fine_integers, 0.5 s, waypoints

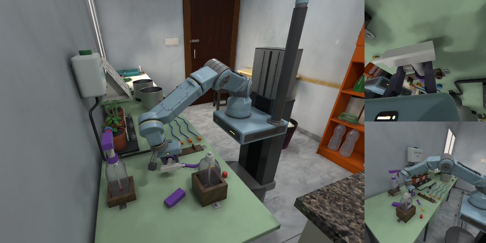R 611 296 57, -22 -3 -97, 92 -34 -20, 38. Camera 715 845 523, -28 -85 -45, -94 33 -4
61073,29610,5681,-24715,-17395,3092,3800

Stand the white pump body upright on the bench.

61014,32110,6628,-17718,-17357,-1395,2819
